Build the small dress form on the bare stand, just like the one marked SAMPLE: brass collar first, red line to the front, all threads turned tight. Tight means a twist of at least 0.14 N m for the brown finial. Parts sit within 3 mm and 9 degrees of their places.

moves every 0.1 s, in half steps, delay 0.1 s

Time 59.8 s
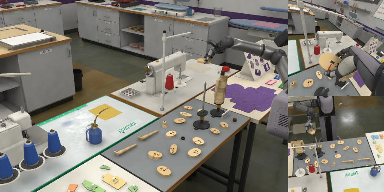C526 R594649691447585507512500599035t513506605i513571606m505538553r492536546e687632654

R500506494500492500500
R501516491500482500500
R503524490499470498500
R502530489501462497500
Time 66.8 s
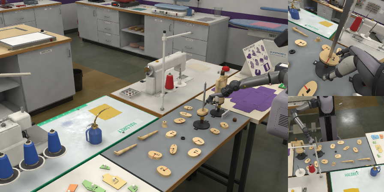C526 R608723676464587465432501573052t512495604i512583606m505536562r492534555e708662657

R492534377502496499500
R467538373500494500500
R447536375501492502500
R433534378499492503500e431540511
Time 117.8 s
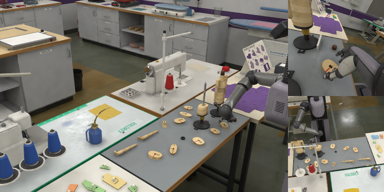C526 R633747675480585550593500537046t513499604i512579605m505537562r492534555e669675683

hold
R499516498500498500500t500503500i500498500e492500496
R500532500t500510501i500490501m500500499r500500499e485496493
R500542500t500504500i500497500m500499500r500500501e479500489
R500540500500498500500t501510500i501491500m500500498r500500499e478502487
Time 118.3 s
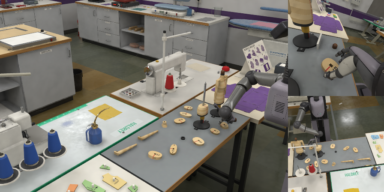C526 R633750675480585549593500538039t513504605i512574606m505537562r492534555e668675683

R500530500t500502499i500499499m500500501r500500501e481498490
Rt500502500i500497500e484496491
Rt500503500i500495500m500500501
R499502498t500504500i500495500
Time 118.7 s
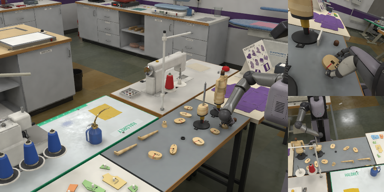C526 R633754676479585549592500538033t513508604i513570605m505536562r492534555e665674681

Rt500504500i500496500
Rt500505500i500495500
Rt500513499i501487498m500500498r500500498
Rt501521497i502479496m500500497
Rt501521496i502479495r500500497
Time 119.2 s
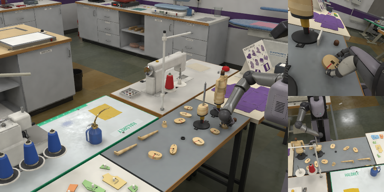C526 R633755676479585549592500538029t513510605i513567605m505537561r492534555e664674681

Rt501523495i502478495m500500497
Rr500500498
Rm500500497r500500498
R499496498r500500498
R497476499497494499500e494472502
R494452500497488499500m500500498r500500498e496446508
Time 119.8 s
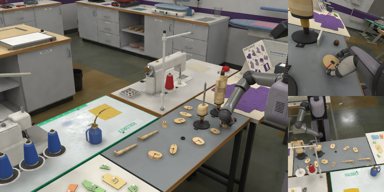C526 R633754676480585549592500538028t513511604i512566605m505537556r492534551e664673681

R486430503494474496500e500426511
R481418505492464495500
R477418507491456493500i503478495m500501498r500501498
R475420507491452493500
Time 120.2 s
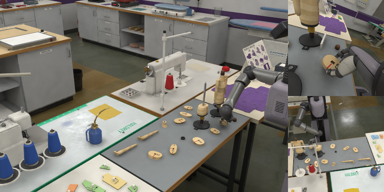C526 R631746676476586544588500548028t513511604i512566605m505537555r492534549e664665682

R475422507491450493500
R475424507493450492500
R474424505493450494500t501522496m500500499r500501499
R472424506495448493500
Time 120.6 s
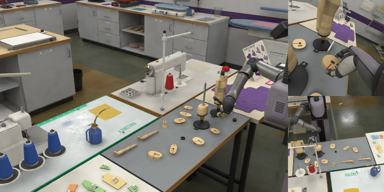C526 R626732677468590531570500572028t512511604i513566605m505538553r492535547e670650685

R474422505495448493500
R474420505497448493500
R475418503498448494500
R475418503499448496500
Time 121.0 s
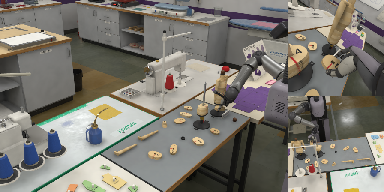C526 R623722678465591520550500587028t512511604i513566605m505538552r492536547e676643685

R475418503499448496500e568458504
R475420503499448498500
R477420502499448498500t503523496
R477420502500448500500
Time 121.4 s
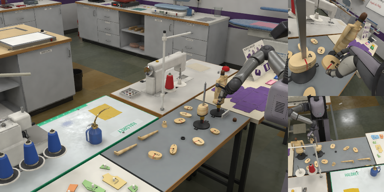C526 R619710679463593509524500597028t512511604i513566605m505538552r492536547e686635686

R477422502500446500500
R477422502501446502500
R480422503501446504500
R480422503501448504500
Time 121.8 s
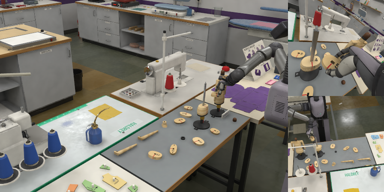C526 R615698679462593497495501600028t513511604i513566605m505538552r492536547e697631686

R482424503500448504500
R482426503500448504500
R479430501498448507500
R477436502498448507500
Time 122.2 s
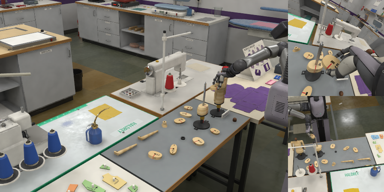C526 R612685679463592485464501593028t513511604i513566605m505538552r492536547e709631685

R474444504496448508500
R469450503495448508500
R465460504495448510500
R461472504493448511500
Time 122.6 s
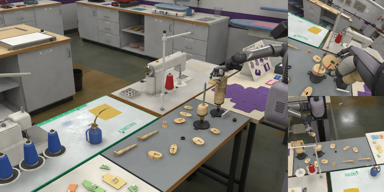C526 R609677679465590474442501582028t513511604i513566605m505538552r492536547e712632685

R456482504493450509500
R455490504493450509500
R456498504492456507500
R460506502494462507500e460536517
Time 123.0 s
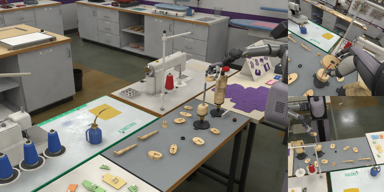C526 R602673680471587460420501560028t513511604i513566605m505538552r492536547e708635687

R468510501493470505500
R478514500495480504500
R487512499497488503500t504523495
R493510498
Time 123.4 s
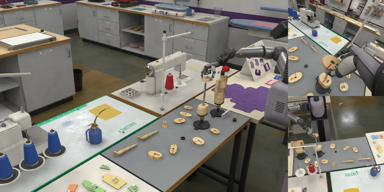C526 R597675680476585453412500547028t513511604i513566605m505538552r492536547e704640689

R497506497500496500500
hold
Rt501522496
hold
